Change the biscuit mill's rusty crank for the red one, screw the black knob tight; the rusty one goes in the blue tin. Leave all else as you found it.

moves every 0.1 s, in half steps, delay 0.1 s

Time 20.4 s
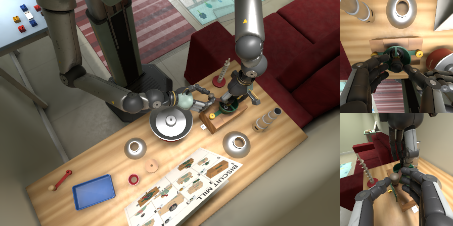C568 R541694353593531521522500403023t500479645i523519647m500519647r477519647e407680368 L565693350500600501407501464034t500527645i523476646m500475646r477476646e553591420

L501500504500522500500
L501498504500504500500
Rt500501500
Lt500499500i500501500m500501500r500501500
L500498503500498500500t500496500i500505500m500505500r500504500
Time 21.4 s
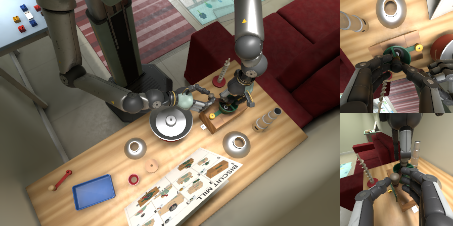C568 R541694353593531521522500403022t500479645i523519647m500519647r477519647e407680368 L565693350500600501402500481024t500522645i523482647m500480647r477481646e552590420

L500500503500490500500t500493498i500502499m500504499r500502500
L500498503498480501500t500479492i500508496m500512496r500507497
L498498504500446500500t500469485i500514494m500518494r500513495
L501498504500408500500t500469483i500514494m500521492r500514494
L502498503500390500500t500471484i500510496m500525490r500511495
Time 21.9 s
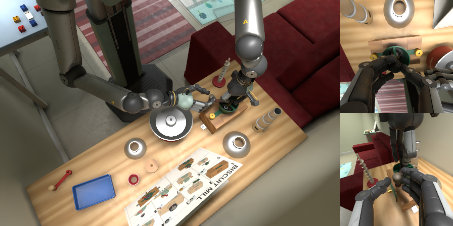C568 R541694353593531521522500403022t500479645i523519647m500519647r477519647e407680368 L565694350500600500412500452021t500516643i523494642m500477647r477491643e553592420

L505498506500388500500t500475487i500505499m500528490r500505499
L505496509500388500500t500478489i500501501r500501501
L505496509500388500500t500481491i500498502m500527491r500498502
L502498509500390500500t500483493i500497502m500522494r500497502e500518497
L502498509500390500500t500486494i500495502m500519495r500495502e498508497
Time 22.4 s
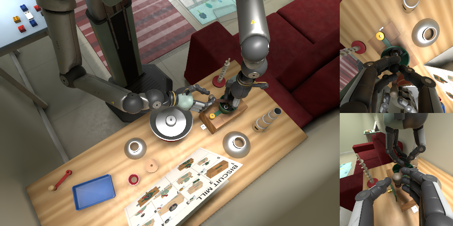C568 R542694353593531521522500403022t500479645i523519647m500519647r477519647e407680368 L565694349500600500498500400021t500515643i523499641m500476647r477497641e554599420

L499498508501388502500t500488495i500495502m500517495r500495502e494506495
L499498508501388502500t500491497i500495502m500515496r500494502e495506494
L499498508500390500500t500492497i500495502m500514496e499502498
L498498507500390500500t500493497m500516495r500496501e498502497
L496498505500388500500i500497501e496504495
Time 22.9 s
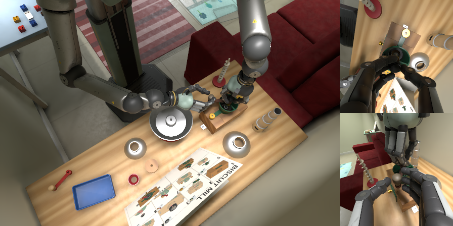C568 R542694353593531521522500403022t500479645i523519647m500519647r477519647e407680368 L566693350500600500586500448022t500517645i523492644m500478648r477490644e555599421

L496500505500388500500e495506496
L498498504500390500500t500488495i500501499m500515495r500501499e496506495
L498498504500390500500t500484494i500503499m500516495r500503499e494506495
L498498504498390501500t500482493i500504499m500517494r500504499e495502496
Re506496498 L498498504498390501500t500482492i500503499m500518494e495502496
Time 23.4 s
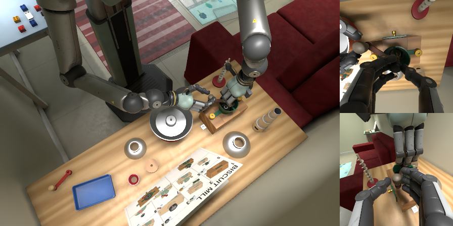C568 R542694353593531521522500403022t500479645i523519647m500519647r477519647e407680368 L566693350500600500587500549021t500518644i523492644m500479647r477490644e555600421

L497498502500390500500i500503499m500519493e495504494
L496498501500390500500t500485494i500501500m500517495e494506495
L497498500500390500500t500487495i500499500m500516495r500499500e494502492
L498498501498390501500t500489496i500498501r500498501e494500495
Re503498498 L498498501498388501500t500490497i500497501m500515496e494502495
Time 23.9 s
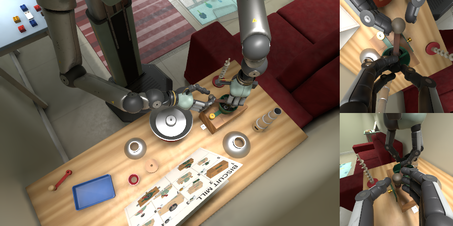C568 R542694353593531521522500403022t500479645i523519647m500519647r477519647e407680368 L566693351500600500502500600021t500517644i523494643m500478647r477492643e555599421

L498498501500388500500m500517495r500498501e491504495
L498498501500390500500t500490497m500516495r500498501
L501498502500398500500t500491497i500498501m500514496
L502498503500436500500t500491497m500512496r500498501
L500500503500478500500t500492497
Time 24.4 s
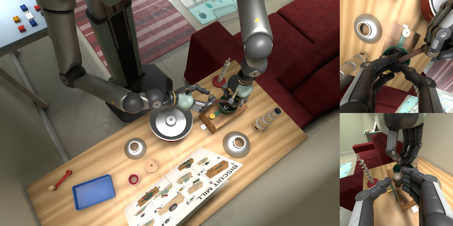C568 R541694353593531521522500403022t500479645i523519647m500519647r477519647e407680368 L565693350500600500418500557022t500518645i523492644m500479648r477490645e555602421

Lt500493498i500498501m500511497r500498501
Lt500494498
Lt500495498i500499500m500508497r500499500
Lt500498500i500501500m500503500
L502498503500504500500t500499500m500499500r500501500
L501498504500510500500t500501500i500500499r500500499
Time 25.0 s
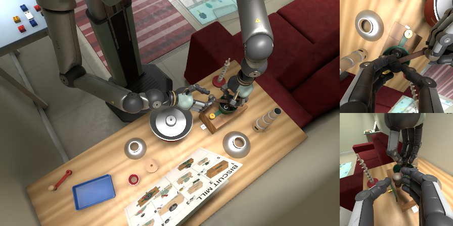C568 R541694353593531521522500403022t500479645i523519647m500519647r477519647e407680368 L565693350500600500416500554023t500520645i523490645m500478648r477488645e555602421

L500500503500520500500i500499500m500499500r500499500
L500500503499556498500t500501500i500498500m500499500r500498500e498486497
L500498503497592500500t500503499i500496500m500497499r500496500
L499498506500606500500t500506499i500490501m500494499r500491501
L499498506500610500500t500508499i500488501m500495499r500490501
